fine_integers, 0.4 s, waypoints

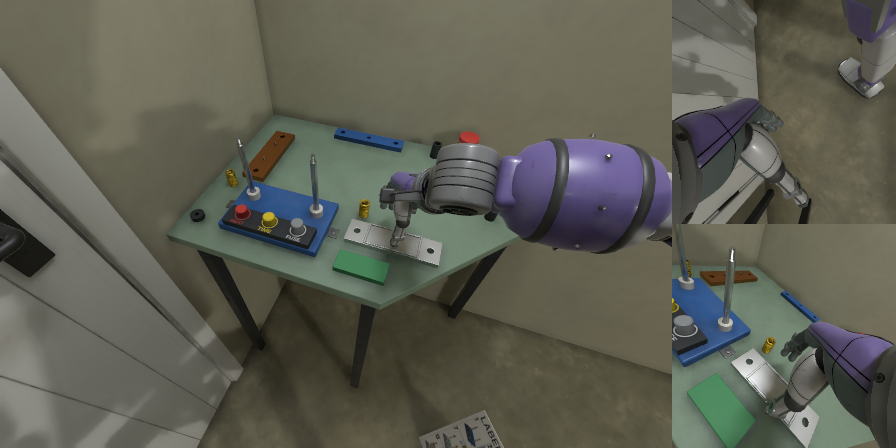R 490 -218 876, 3 13 -99, 97 -25 0, 73, tips 15 3 124, 23 91 125, 6 90 125, -10 40 66. L -34 331 403, -62 17 -76, -78 -7 62, 96, tips 15 12 123, 21 -106 124, 4 -106 125, -13 -107 122. Base. Head -16 50. Camera 161 -21 1307, 62 -17 -77, -27 -96 0
48972,-21850,87580,-24078,-18728,-1649,7257,1503,308,12406,2342,9084,12547,635,9046,12520,-995,4027,6609,-3440,33096,40349,18993,-18820,-8530,9600,1510,1204,12307,2108,-10571,12422,399,-10625,12529,-1252,-10687,12156,0,0,0,-2710,8722

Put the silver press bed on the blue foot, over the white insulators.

49032,-23041,84316,-27902,-14470,7,7255,1515,297,12403,2371,9111,12550,637,9051,12519,-991,4034,6536,-3442,33080,40360,18993,-18821,-8530,9600,1510,1202,12308,2108,-10568,12423,399,-10622,12529,-1252,-10688,12155,13,9,0,-2719,8722
